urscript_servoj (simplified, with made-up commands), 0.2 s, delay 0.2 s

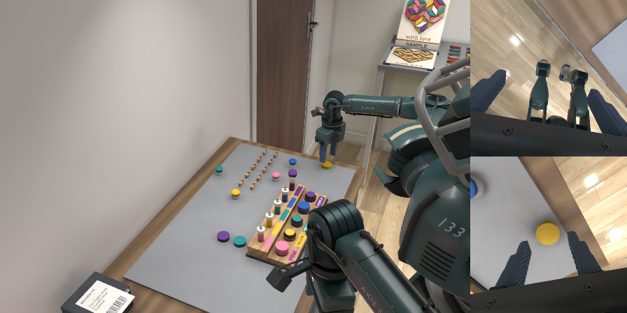R joints 96 133 -101 102 -96 85 -157, 103 -636 57, 0 0 -100, -80 -60 0, 50. L joints 116 43 -88 111 116 -101 71, 376 153 287, 0 0 -100, 0 -100 0, 110. Torso joints 386. Base. Camera 556 577 913, -9 -82 -56, -99 12 -3
right: servoj([1.6806, 2.3191, -1.7651, 1.7824, -1.6690, 1.4755, -2.7433])
right: rq_move(138)
left: servoj([2.0329, 0.7470, -1.5368, 1.9420, 2.0197, -1.7630, 1.2457])
left: rq_move(0)
set_torso([0.386])
set_base([0.000, 0.000, 0.0000])

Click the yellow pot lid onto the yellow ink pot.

right: servoj([1.7045, 2.3092, -1.8425, 1.7661, -1.6965, 1.4195, -2.7397])
left: servoj([2.0363, 0.7461, -1.5350, 1.9384, 2.0232, -1.7666, 1.2446])
set_torso([0.384])
set_base([0.000, 0.000, 0.0001])
